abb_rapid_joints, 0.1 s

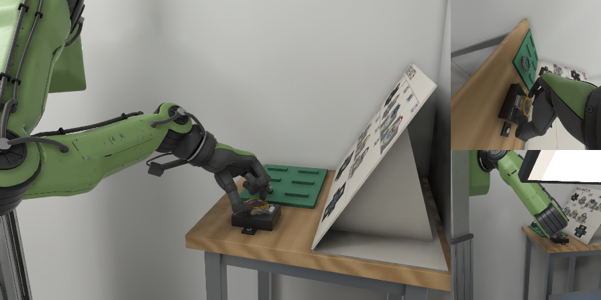R joints -31 50 137 -57 -1, 381 -332 30, 35 -56 -75, 85 53 0, 28, tips 17 17 106, 16 77 108, 6 44 74, -10 40 66. Torso joints 715. Base. Camera 58 -939 331, 38 89 -27, 92 -40 -3
MoveAbsJ [-30.7,49.8,136.7,-56.8,-0.7], vmax, fine, tool0;
g_MoveTo 27.9;
Set_thumb [16.5,17.2,106.5];
Set_index [16.1,76.5,107.5];
Set_middle [6.4,43.7,73.9];
Set_ring [-10.4,40.3,65.7];
Set_torso [714.8];
Set_base [0.0,0.0,0.0];

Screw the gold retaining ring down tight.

MoveAbsJ [-30.7,49.7,136.6,-56.8,-0.7], vmax, fine, tool0;
g_MoveTo 22.0;
Set_thumb [16.5,21.7,106.5];
Set_index [16.1,72.0,107.5];
Set_middle [6.4,43.4,73.6];
Set_ring [-10.4,40.2,65.4];
